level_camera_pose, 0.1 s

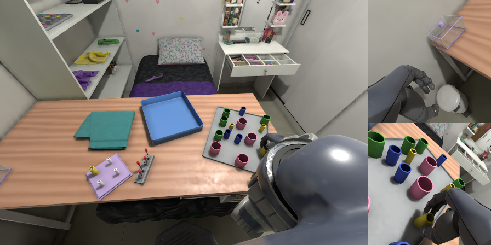R 399 615 366, 0 100 -1, -2 1 100, 24, tips 15 27 125, 24 67 125, 6 67 125, -10 40 66, -21 39 60. L -580 499 -19, 0 100 0, 98 0 -19, 29, tips 14 -25 124, 24 -69 125, 6 -69 125, -10 -40 66, -21 -39 60. Base. Head -26 49. Camera 665, 0 75 66, 100 0 0
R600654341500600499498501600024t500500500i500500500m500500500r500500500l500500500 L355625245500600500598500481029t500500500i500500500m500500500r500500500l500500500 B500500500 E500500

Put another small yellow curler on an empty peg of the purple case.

R600654341500600500498500600017t500505499i500499500m500498499l500500499
